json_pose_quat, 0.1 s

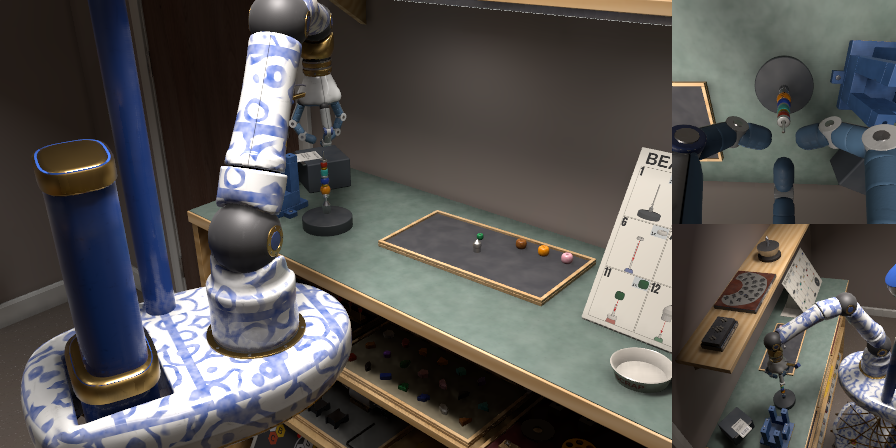R 364 388 192, 0 0 -100, 18 98 0, 24, tips 0 -20 133, 17 10 133, -17 10 132. Base. Camera -231 -987 694, 37 83 -42, 90 -43 -5
{"arm": {"position": [0.364, 0.388, 0.192], "rotation": [0.001, -0.088, -0.996, 0.002], "gripper": 0.024, "thumb": [0.000, -0.020, 0.133], "index": [0.017, 0.010, 0.133], "middle": [-0.017, 0.010, 0.132]}, "base": [0.000, 0.000, 0.000]}

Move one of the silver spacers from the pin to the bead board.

{"arm": {"position": [0.364, 0.388, 0.187], "index": [0.017, 0.010, 0.132], "middle": [-0.018, 0.010, 0.132]}}
